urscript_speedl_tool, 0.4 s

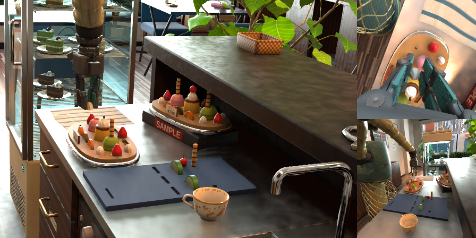R -234 536 1720, 0 100 0, 83 0 56, 21. Base. Camera 657, 2 31 95, 100 -8 0

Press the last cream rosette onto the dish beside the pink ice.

speedl(in_tool([0.086, -0.025, 0.104, 0.00, -0.01, -0.26]), a=5)
rq_move(231)
set_base([0.000, 0.000, 0.000])
